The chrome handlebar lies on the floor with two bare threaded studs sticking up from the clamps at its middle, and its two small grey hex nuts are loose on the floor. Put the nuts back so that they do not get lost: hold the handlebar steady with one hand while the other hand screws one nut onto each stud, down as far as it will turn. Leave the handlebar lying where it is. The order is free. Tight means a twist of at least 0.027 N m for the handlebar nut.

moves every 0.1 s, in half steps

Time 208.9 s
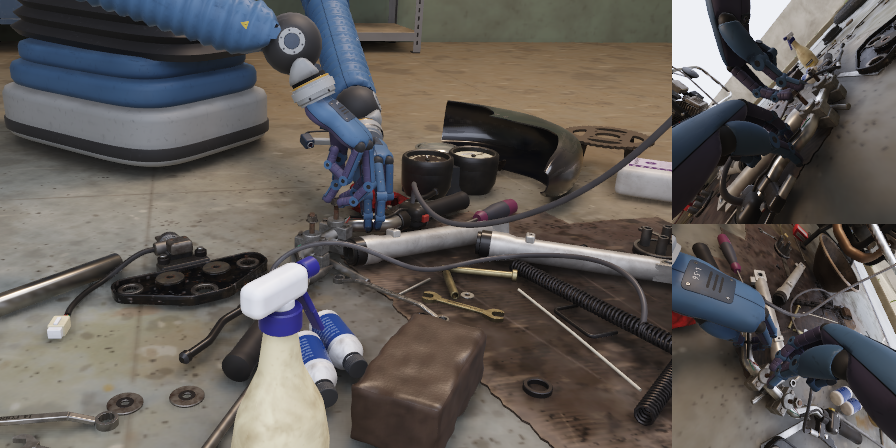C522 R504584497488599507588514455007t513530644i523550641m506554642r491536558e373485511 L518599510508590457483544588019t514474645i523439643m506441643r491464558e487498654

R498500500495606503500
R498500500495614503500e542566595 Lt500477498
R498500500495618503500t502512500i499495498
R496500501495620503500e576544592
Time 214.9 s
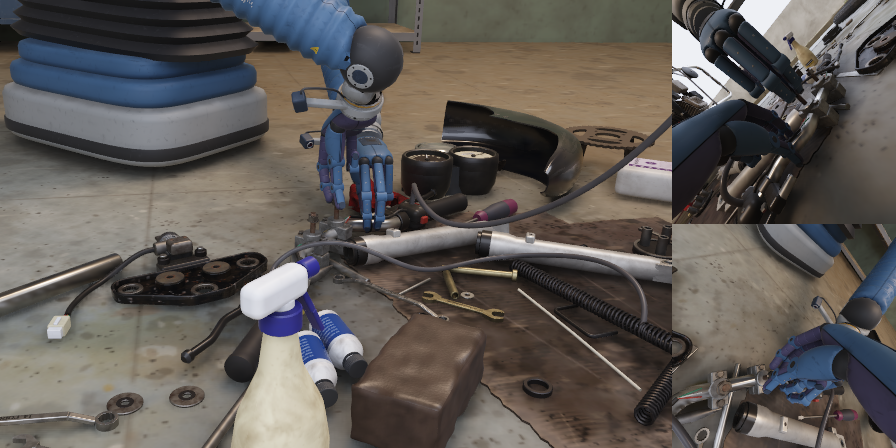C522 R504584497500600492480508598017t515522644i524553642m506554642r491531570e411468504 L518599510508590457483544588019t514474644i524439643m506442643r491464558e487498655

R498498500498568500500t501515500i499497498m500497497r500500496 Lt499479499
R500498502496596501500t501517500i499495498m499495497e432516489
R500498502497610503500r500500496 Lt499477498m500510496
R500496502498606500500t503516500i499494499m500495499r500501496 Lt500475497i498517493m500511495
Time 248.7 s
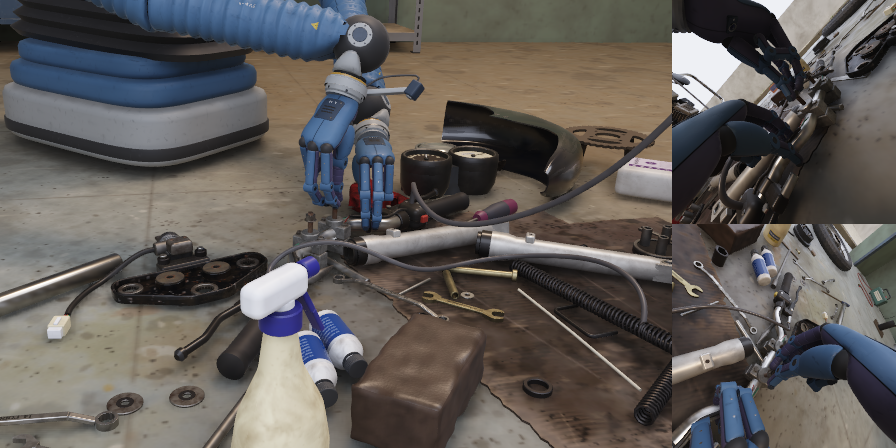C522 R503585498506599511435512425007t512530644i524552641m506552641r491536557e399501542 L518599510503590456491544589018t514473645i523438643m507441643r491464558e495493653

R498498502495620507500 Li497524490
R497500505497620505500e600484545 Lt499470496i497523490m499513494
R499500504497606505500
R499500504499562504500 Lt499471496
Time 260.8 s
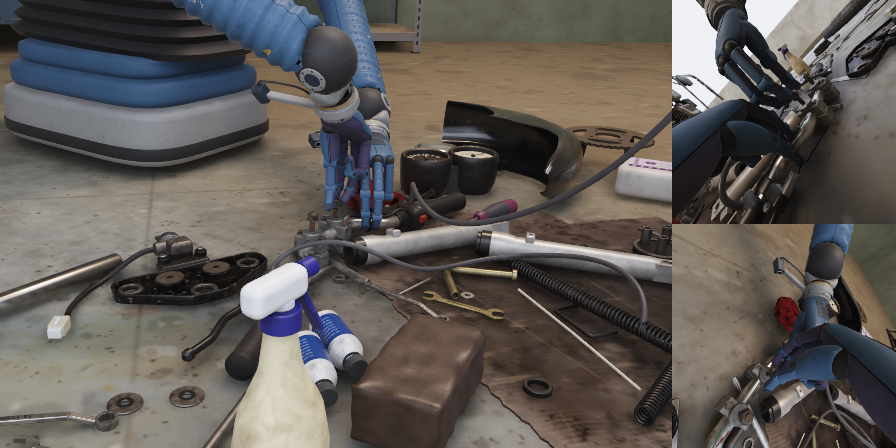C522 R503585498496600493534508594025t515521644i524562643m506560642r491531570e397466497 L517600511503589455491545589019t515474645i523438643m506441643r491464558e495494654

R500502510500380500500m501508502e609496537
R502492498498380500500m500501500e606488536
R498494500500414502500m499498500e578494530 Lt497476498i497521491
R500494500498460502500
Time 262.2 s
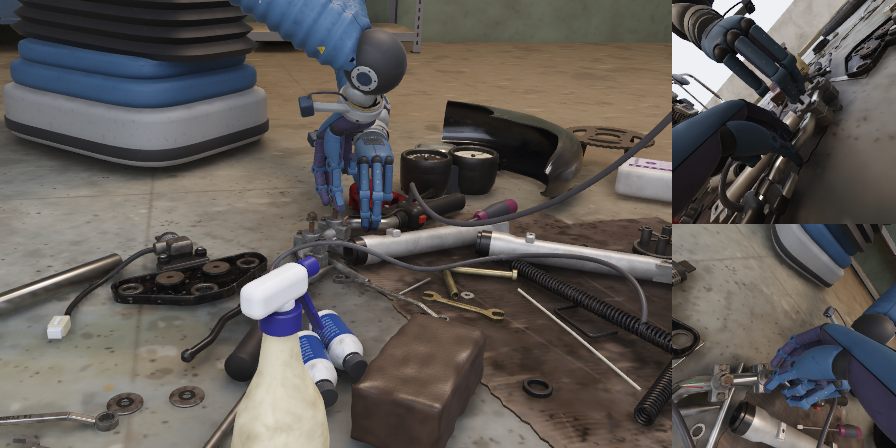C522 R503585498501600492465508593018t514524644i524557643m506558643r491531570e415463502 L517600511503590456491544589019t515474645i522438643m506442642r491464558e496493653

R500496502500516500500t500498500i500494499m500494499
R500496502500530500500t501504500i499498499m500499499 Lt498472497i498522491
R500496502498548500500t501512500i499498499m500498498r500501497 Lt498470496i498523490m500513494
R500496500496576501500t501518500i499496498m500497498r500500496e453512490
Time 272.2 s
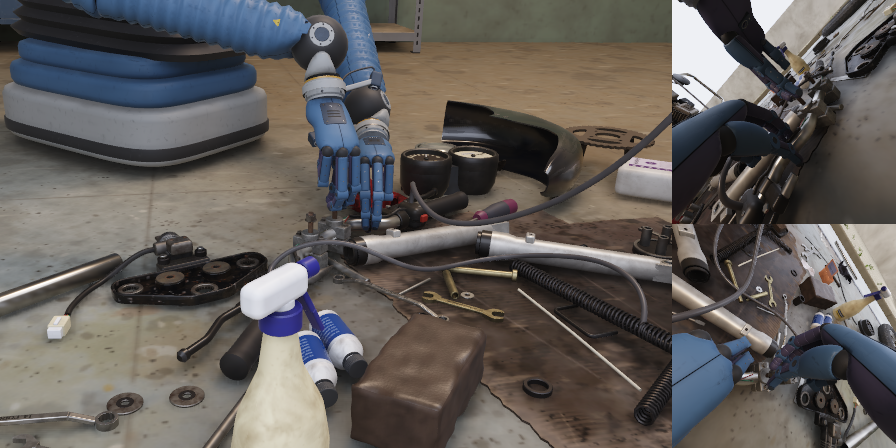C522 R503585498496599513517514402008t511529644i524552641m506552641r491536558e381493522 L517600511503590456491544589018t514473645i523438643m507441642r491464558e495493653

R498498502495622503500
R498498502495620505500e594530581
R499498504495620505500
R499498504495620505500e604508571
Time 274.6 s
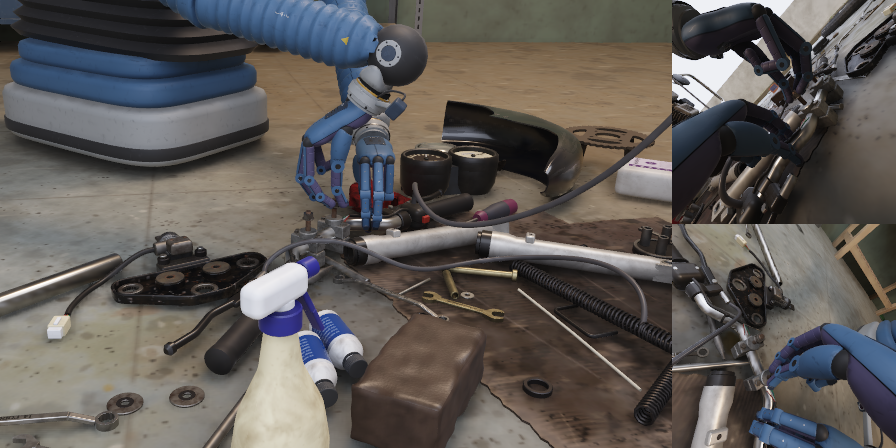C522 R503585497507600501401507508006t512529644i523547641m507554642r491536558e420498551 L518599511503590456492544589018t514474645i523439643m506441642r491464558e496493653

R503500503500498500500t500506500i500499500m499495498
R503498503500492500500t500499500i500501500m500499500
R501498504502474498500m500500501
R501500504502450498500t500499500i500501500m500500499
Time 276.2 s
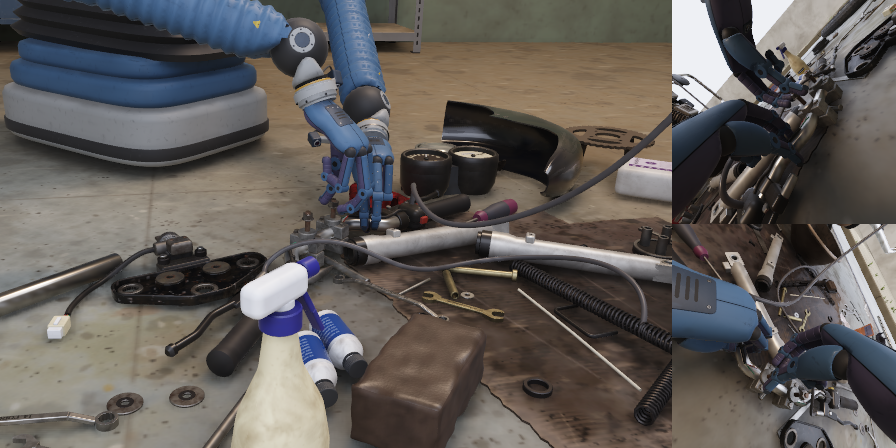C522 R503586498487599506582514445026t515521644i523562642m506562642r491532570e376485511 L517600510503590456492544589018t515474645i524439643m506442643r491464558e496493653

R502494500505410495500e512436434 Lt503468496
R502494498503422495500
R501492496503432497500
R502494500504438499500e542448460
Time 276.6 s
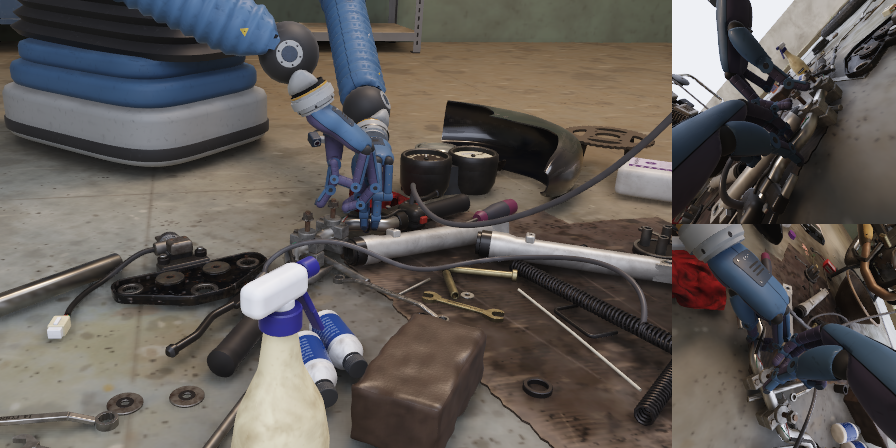C522 R503586498487599501599513498025t515521644i523562642m506562642r491532571e378472499 L517599510503590456492544589018t515474645i524439643m507442642r491464558e496493653

R504494499504438499500
R502494500504438499500
R500494502504440499500i501502501
R501494504503438497500i502502501
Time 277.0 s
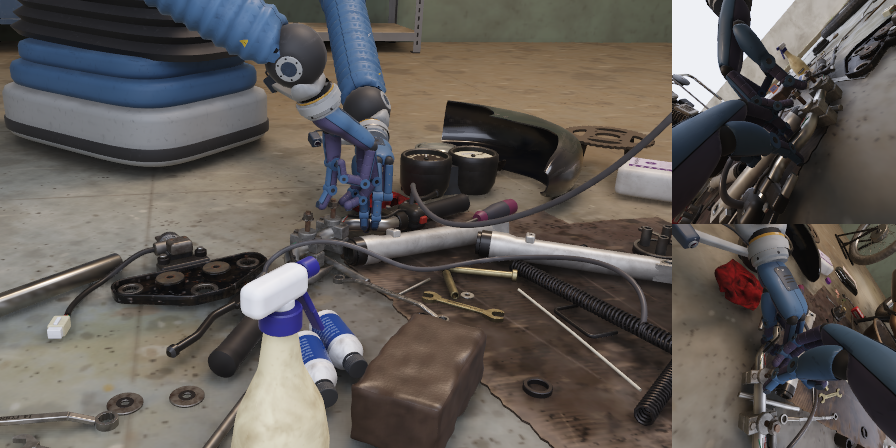C522 R503586497488599497590512542025t515521644i523560642m506562642r491532571e385465494 L517600511503590456492544589018t515473645i524438643m507442643r491464558e496493653

R501496504502434500500
R501498506502424500500i501502500
R500498508502416500500i499500500e563510525
R498500509502404502500m502508503e580506527
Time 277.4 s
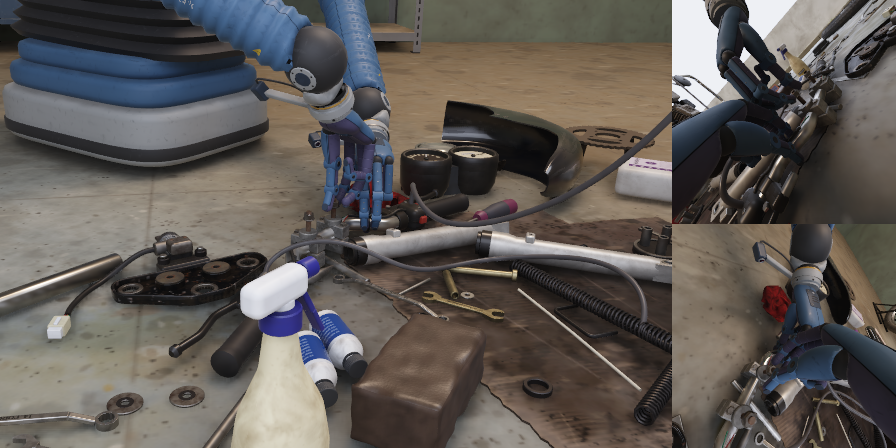C522 R504585496494600493555509583022t515521644i524562642m505555641r491532571e393466496 L517600511503589455492545589018t516473645i524438644m507441643r491464558e495494654

R497502513502388502500m502509503e598504534 Lt501470496i496524489
R495506515500378502500m502510502e607500538
R500494502500378500500m500503500e608488535
R502492500500408500500m500498499 L496498499
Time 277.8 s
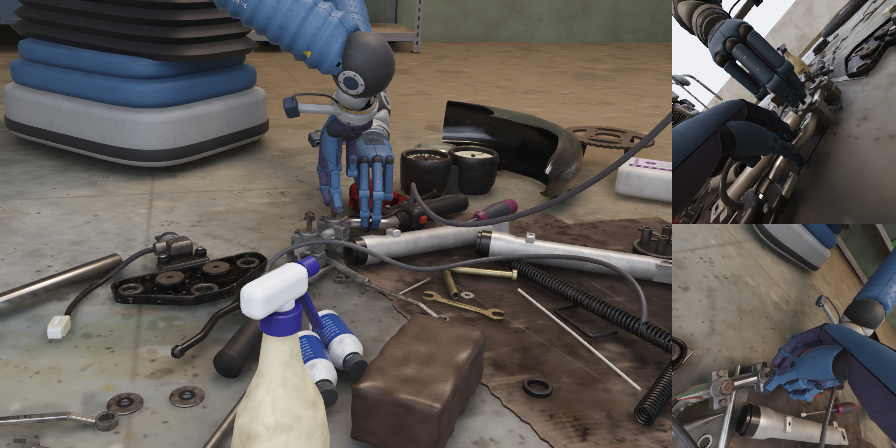C522 R504586498502600493474507596027t515521644i523562642m507565643r491532571e411465501 L517600511503590456492544589018t516474645i523439643m506442643r491464558e496494654

R500494500498456502500m499497499 Lt501468496m500513494
hold
hold
R500496500 L496498501
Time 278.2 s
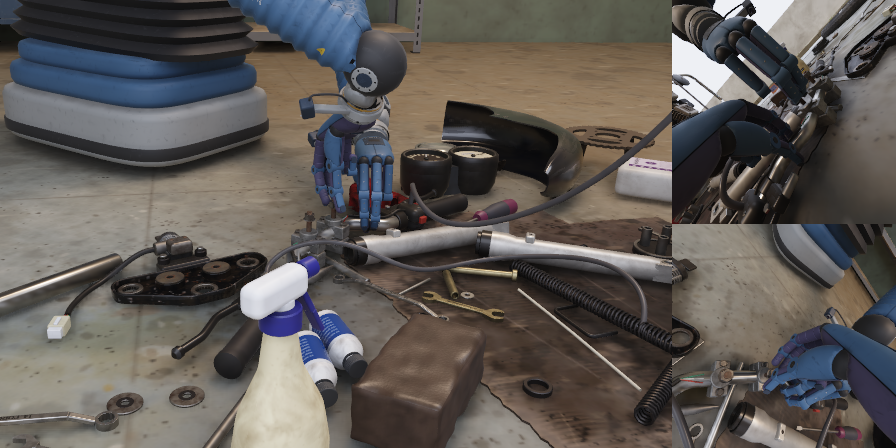C522 R503586498502600493463508593026t515521644i523562642m506562642r491532571e415464503 L517600511503590456492544589018t516473645i523438643m507442643r491464558e496493653

Ri500499500
R500496500500502500500t500504500i500496500m500496500
R498496500500504500500t500507500i500495500m500493500
R498496500500508500500t500505500i500495500
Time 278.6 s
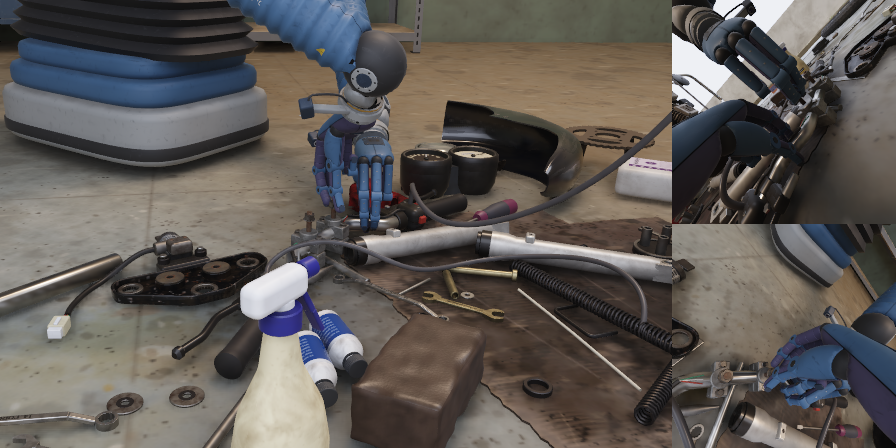C522 R503586498502600493465507594017t515525644i523557642m506557642r491532571e415464503 L517599511503590456492544589018t516473645i523438643m507442643r491464558e496493653

R500496502498514500500t499500500i500494500m500495500
R500496502498528500500t500501500i500499500m501500500
R500496502498544500500t500506500i500498499m500499499r500500499
R500498502498568500500t501513500i499496498m500497498r500500496e459512493
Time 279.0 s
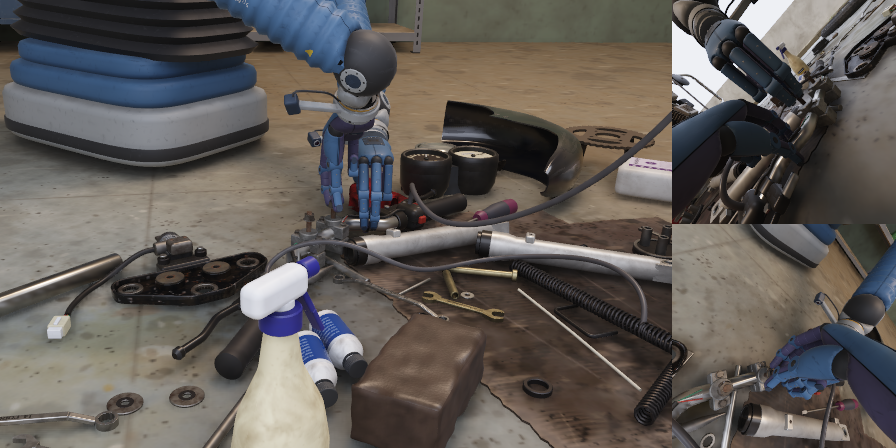C522 R504586498499600491491509599013t514526644i523554642m506554641r491532570e411466502 L517599511503590456492544589018t516473645i523438643m507442643r491464558e496493653

R500498502498596500500t501517499i499494497m499494497
R500496500498608500500r500500496 Lt500467495
R498498502498606500500t503516499i499492497m500495499r500501496e426510482
R501496504498598500500t505515499
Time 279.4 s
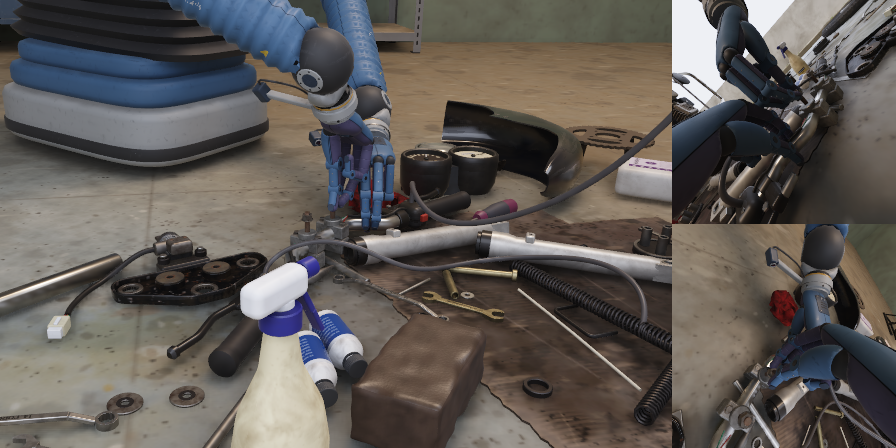C522 R503585497492599493561511579004t511532644i525555642m507548640r491532564e395467497 L518599511502590456491544589018t515473645i523438643m508441643r491464558e496493653

R505496503498588500500t508514500i498491497r500501497
R503500505498578502500t508509500i497492497m500501499r500501497 Lt501470496i497523490m499513494
R501498506498572502500t505510499i498493498m500499500r500501497e469510501
R499498506498570500500t505509500m500499501r500501497e464526514 Lt501470497i497522491m499511495
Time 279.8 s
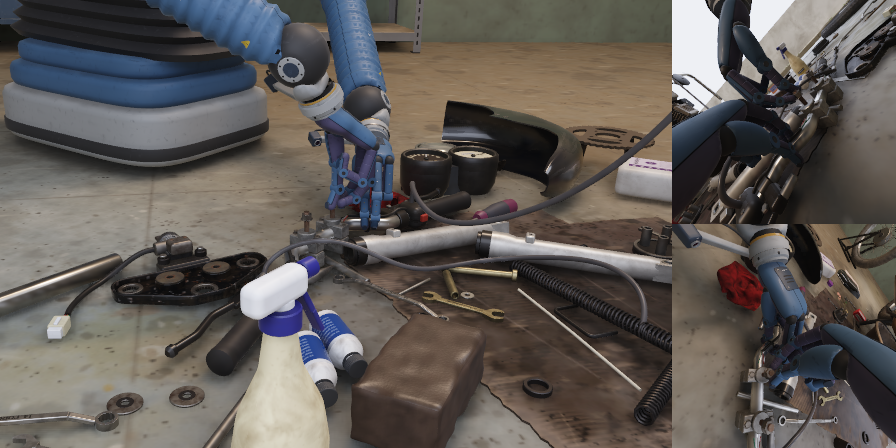C522 R503585497487599498593512533002t510532643i523552642m506547639r491534561e386466495 L517599511503590456492544589019t514474645i523439643m508442642r491464558e496493654

R499498506498566500500m500499501r500501497 Lt502471497i497521491
R499498504498564500500t506506500i499496499m500500501r500501498
R499500506496564501500t506504500m500501500r500501500 L496500499
R499500506496570501500t506503501i500497500m500502501r500500502
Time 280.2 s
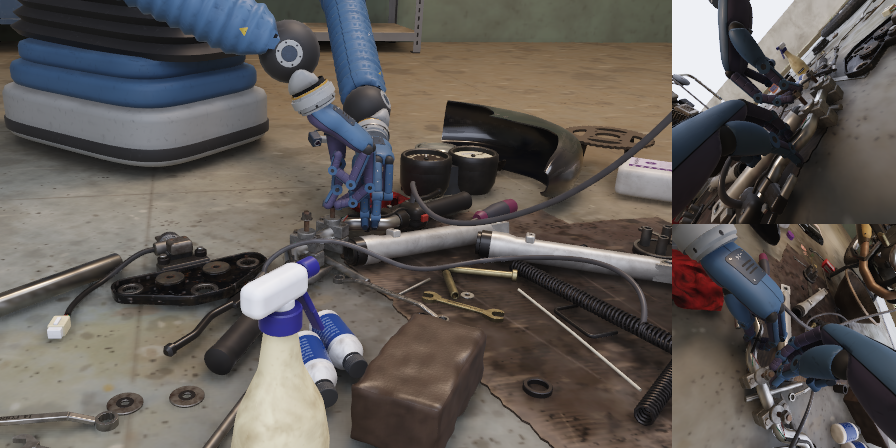C522 R503585497487599503598513486002t509532643i523551642m506548641r491535559e379472498 L517599511503590456492544589019t514474645i523439643m507442642r491464558e496493653

R499500506496576501500t506502501i500498500r500499504 Lt502472497
R500500508497582503500i500499500r500498504
R499500506497594503500t506501500r500498504 Lm499510496
R502500508496606501500r500499504 Lt502472498i497520492
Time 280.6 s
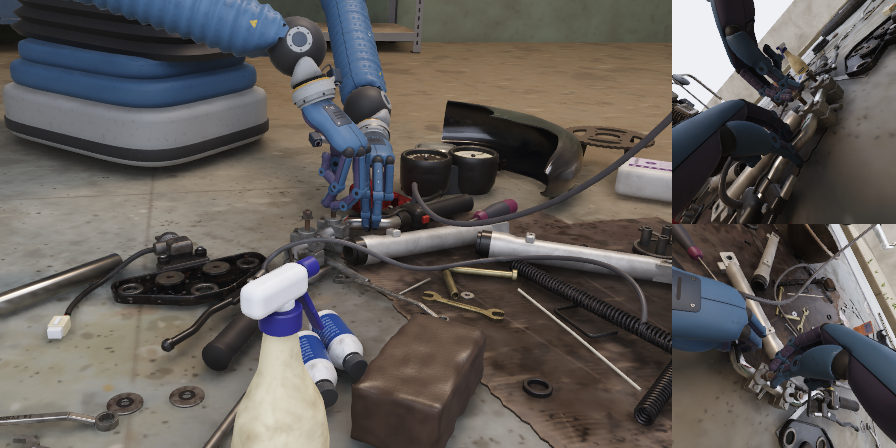C522 R503585497490599510570514430001t508533643i524550642m506549641r491533564e375485511 L518600511503590456492544589019t514475644i523439643m507442642r491464558e496493653

R502500508494614501500i500501499m500502500r500499504e540568589
R502498508495620503500i500501500e560558587
R504496509495620503500t505498500m500501500r500499505e577550589 Lt504471497m500511495
R505498511495620503500t505495501m500501501e592540590 Lt504469496i498521491m500512494
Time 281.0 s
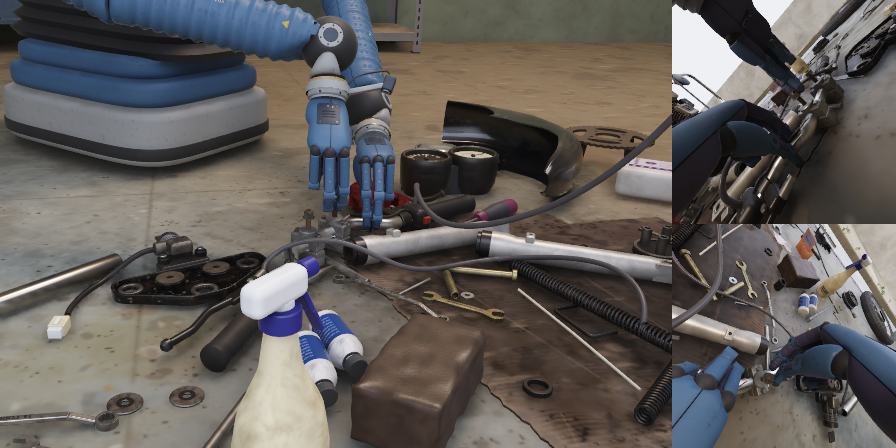C522 R502586497499599513491513401000t506538642i524551642m506552642r491531569e384497528 L518600511503590456492544590019t513474645i522439643m507442642r491464558e496493653

R507498511495620505500t507493501e603528586 Lt504468496i498522491m499513494
R508496510497620505500t509491502e610516580 Lm499512494
R510496510497620503500t511488502e613506573 Lt504469497i498521491
R512496510497584503500t512485502m500498499e587498550
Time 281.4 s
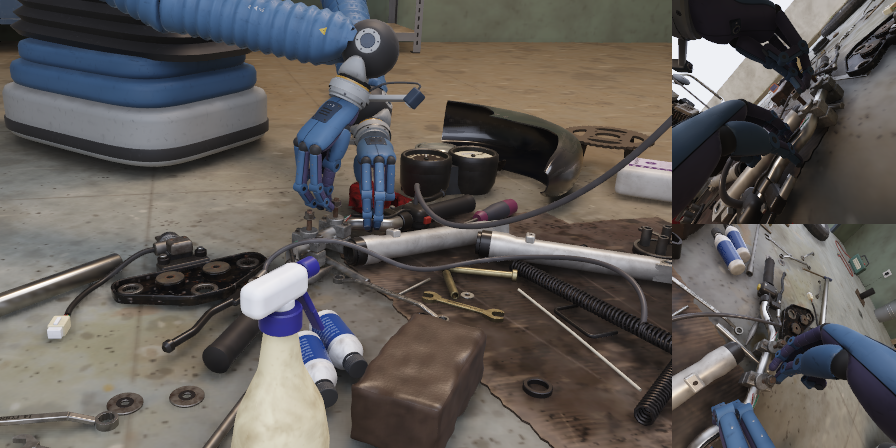C522 R501585497506599509419510442000t506544642i524551642m506555643r491531571e402501543 L518600511504590456492544589019t513474645i523439643m507441642r491464558e496493653

R500496500500480500500t514482502e492498490 L500496500500500500500t505471497
Rt514479502
Rt513480501 L494496501
Rt514484500 L497496503
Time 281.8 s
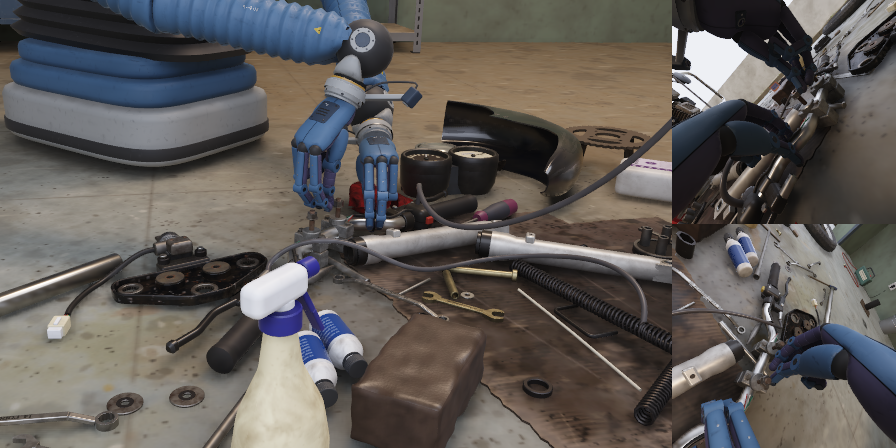C522 R500586497504599511430511429000t512536644i524551642m506551642r491531571e399501542 L519599511504590456491544589019t514474645i523439643m507441642r491464558e496493653

R511496502t513482500 L492496502
hold
Rt512483499
R511496502 Lt504472497m499511495
R509494502t511483499 Lt504473498
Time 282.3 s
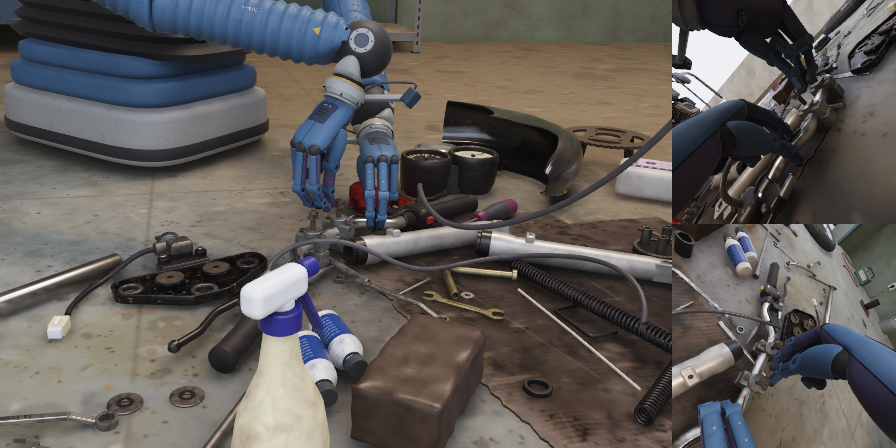C522 R500586497504599511430510429003t514533644i524551642m506551642r491531571e399501542 L520599511504590457491544590019t514474645i523439643m507441643r491464558e496493653

R507492503t511483499
R503486503t510483499
R503480503 Lt504471497m500512494
R505470503 Lt504469496i497522490m500513494
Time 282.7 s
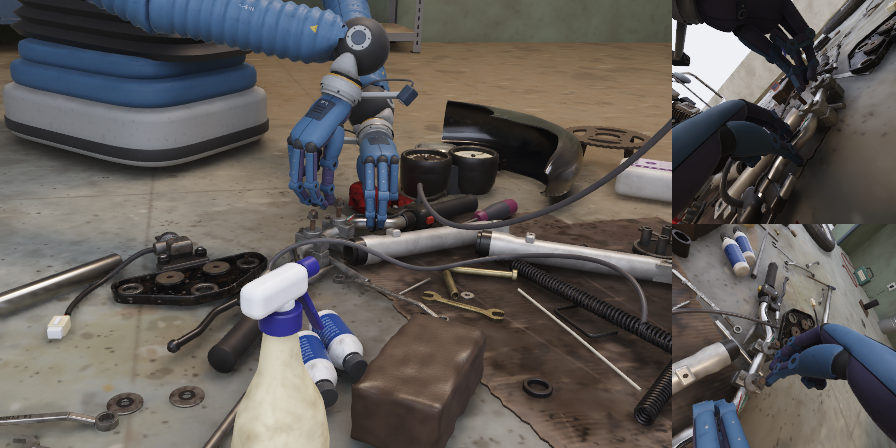C522 R499584498504599510430510429006t518531644i524551642m506551642r491531571e397502542 L520599511504590457491544590019t514474645i523439643m507441642r491464558e496493653

R505462503t506485499 Lt504468496i497523490
R505456503t505485499
R498466502t496500499
Rt492508499
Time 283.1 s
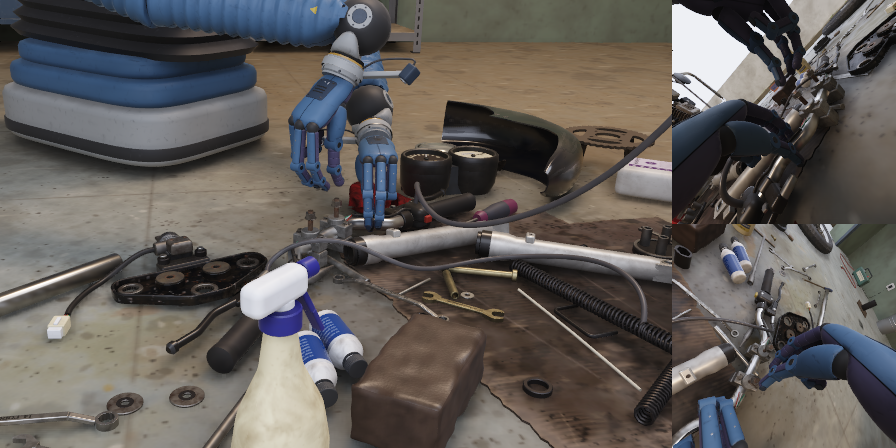C522 R499577498505599510430511430013t521524645i524551642m506551642r491531571e396502541 L519599511504590456491544590019t515474645i524439643m508442642r491464558e496493654

R500492502t492509499
Rt495506499
hold
hold
Rt500499500
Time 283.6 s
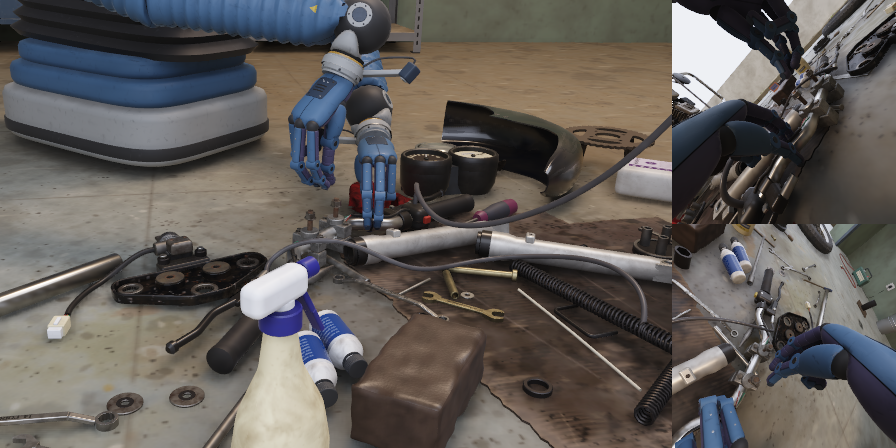C522 R499577498505599511430511430003t515533644i524551642m506551642r491531571e396502541 L519599511504590457491544590019t515474645i524439643m508442642r491464558e496493653

R500496500
Lt503469496m498512494
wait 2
R498480500t500499500i500501500 L498496500t503472497i496520492m499511495
R496460501500498500500t500496500i500504500m500504500 Lt501488500i498509497m500505498
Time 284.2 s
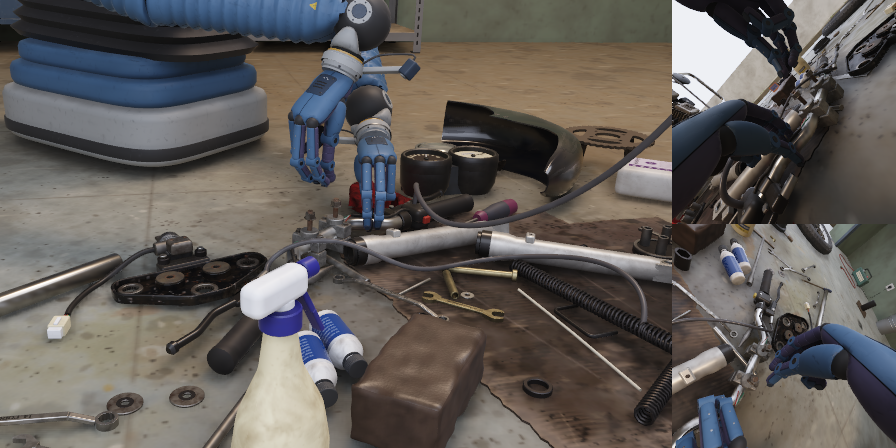C522 R499575498505599511430511429005t515532644i523552642m506552642r491531571e395502541 L518599511504590456491544590019t515474645i523439643m507442642r491464558e496493653

R481442498500484500500t500492501i500508500m500507500 Lt500500501i501500500m501500500
R462432494498468498500t500489500i500510500m500510500e429490456 Lt500501500i501500500m500499500
R437434492498448498500t500488500i500511500m500511500e390482437 Li501499500
R420438491498434498500t500489500i500510500m500511500e365470428 L498494500t500501500m500499500
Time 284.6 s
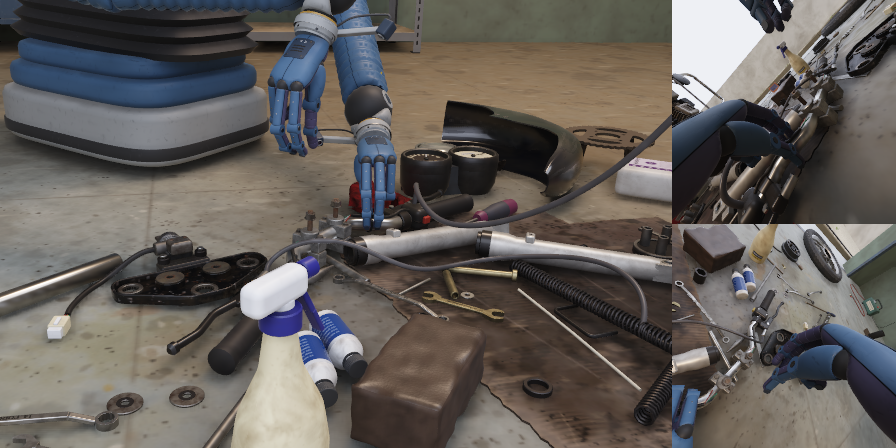C522 R489562497503599510453510412029t515520644i523564642m506564642r491531571e380500532 L518599511504590456492544590023t515477645i524437643m507440643r491464558e496493653

R410442493498426498500e354456424 L498480500t500501500i500499499m500498499
R412440493500426498500e356440424 L500462500t500506500i499496499m500494499r500501502
R419448494500432498500e368432431 L502446502t500507499r500502506
R429464495500440498500e389434443 L498438500t500505500i500498500r500504508
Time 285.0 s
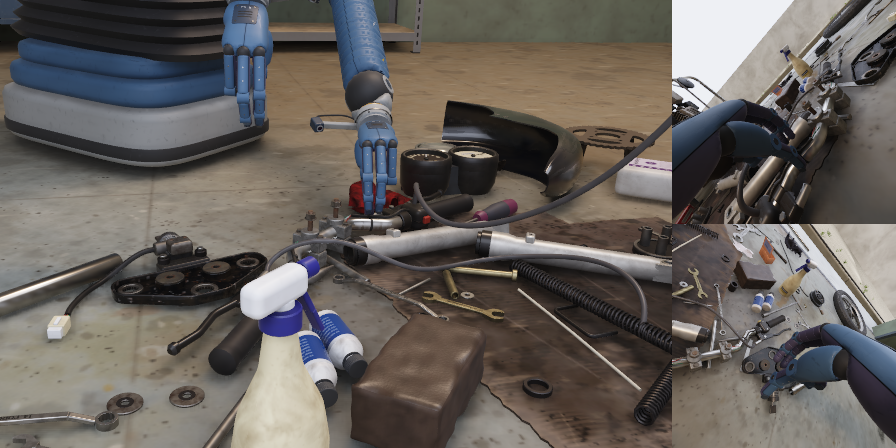C522 R471551495499600508503508400040t515514644i524569642m506569642r491531571e350488516 L519591511504590456492544590034t515483644i524433642m507434642r491466562e501492658

R456492497502464498500e434460470 L499434504r500503508
R483516498 L496432509i500501500r500502506
R498516498 L494428520m499500500r500500504
R500504500500500500500 L489428533
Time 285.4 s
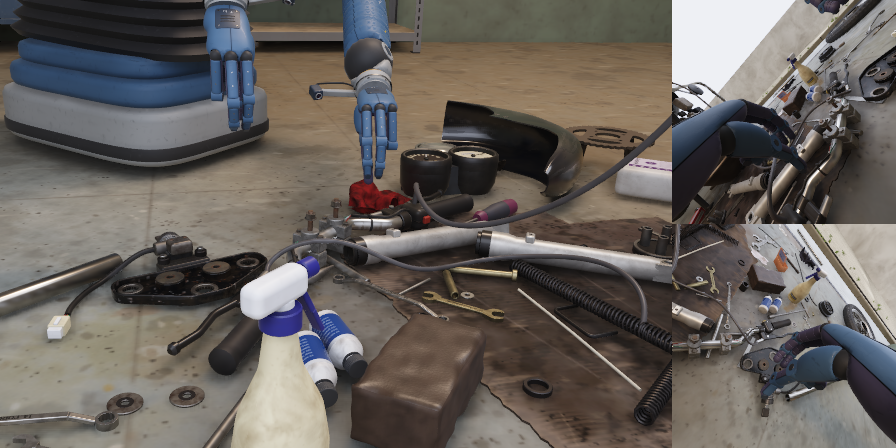C522 R467553495499600509514509401040t515514644i523569642m506569642r491531571e341483513 L517577514504590457492544590035t515484645i524434642m506434642r491468569e509490668

L483430551r500500501
L478434566
R500496500 L476438575
L474438576
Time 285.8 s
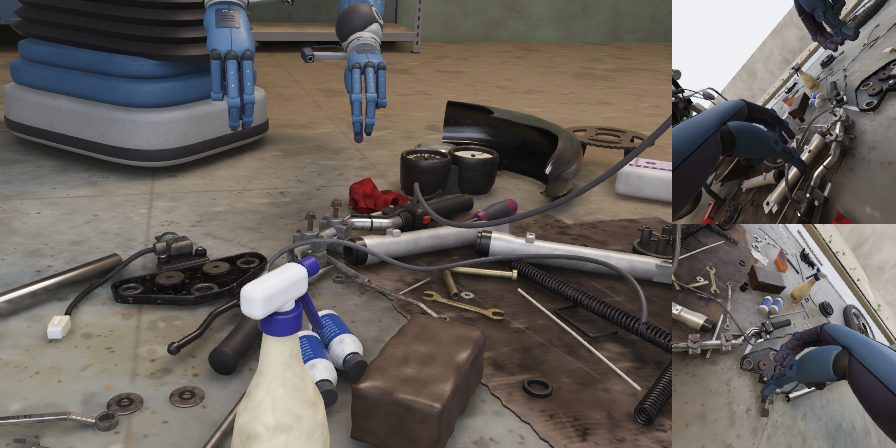C522 R467553495499600509514509401040t515514644i523569642m506569642r491531571e341483513 L513563528504590456491544590035t515484645i524434642m506434642r491468570e516490686

L475442571
L479448564
L484462549
L489474531
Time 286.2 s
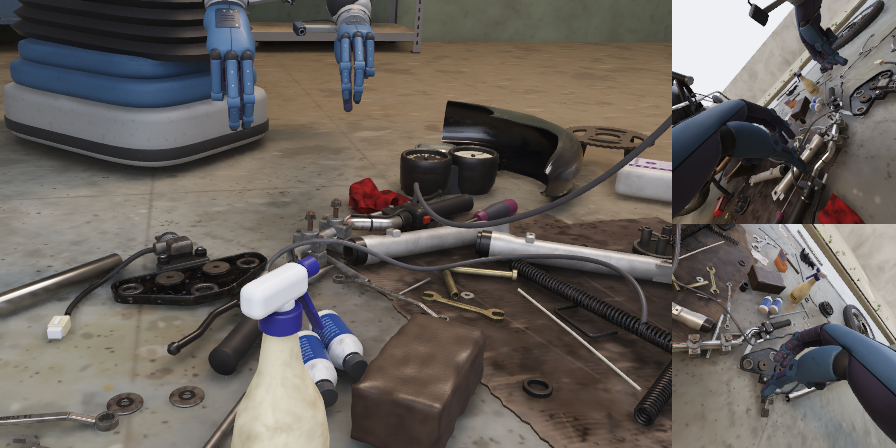C522 R467553495499600509514509401040t515514644i523569642m506569642r491531571e341483513 L509554540504590456492544589035t515484645i524434642m506434642r491468570e518489702

L495484513
hold
hold
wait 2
L498496502
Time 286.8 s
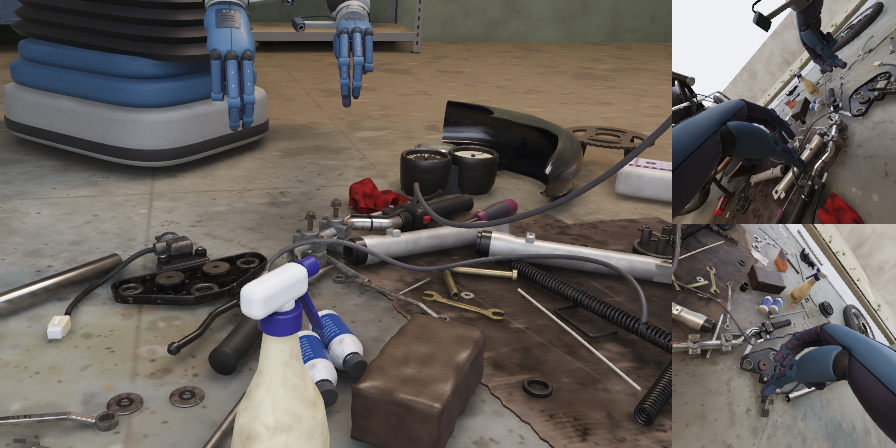C522 R467553495499600509514509401040t515514644i523569642m506569642r491531571e341483513 L508553541504590456492544590035t515484645i524434642m506434642r491468570e519488704

hold
hold
hold
hold
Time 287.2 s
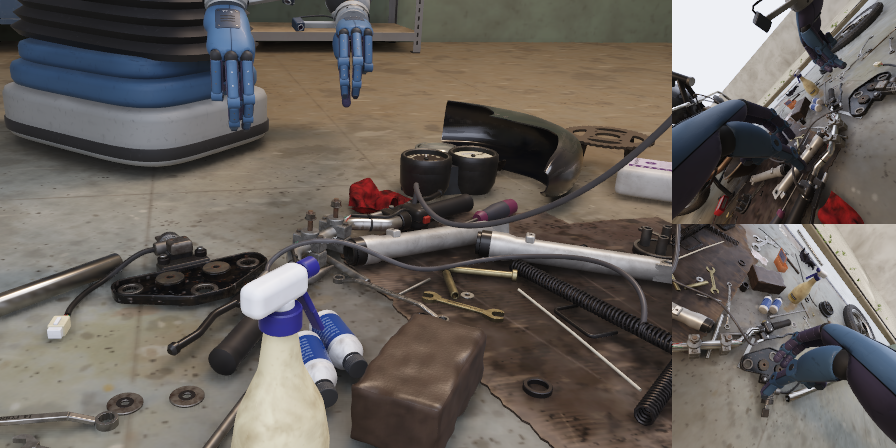C522 R467553495499600509514509401040t515514644i523569642m506569642r491531571e341483513 L508553542503590456492544590035t515484645i524434642m506434642r491468570e519488704

hold
hold
hold
hold
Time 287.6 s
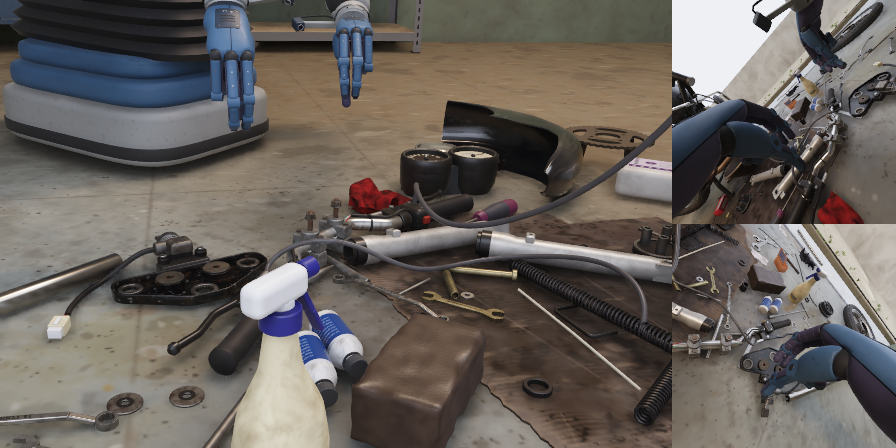C522 R467553495499600509514509401040t515514644i523569642m506569642r491531571e341483513 L508553541503590456492544590035t515484645i524434642m506434642r491468570e519488704

done
